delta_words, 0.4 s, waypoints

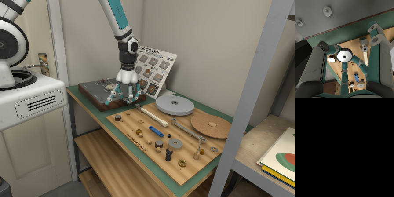R -74 353 762, 0 100 0, 85 0 -53, 42, tips 0 -29 146, 90 -29 145, 17 24 146, -17 24 146, -100 -33 140. Base. Camera 436, 3 41 91, 100 -8 0

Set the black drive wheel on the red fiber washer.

R left 46 up 42 away 74 cw 1 close 15t500512495i500500500m494491495r506491495l500500500 B500500500
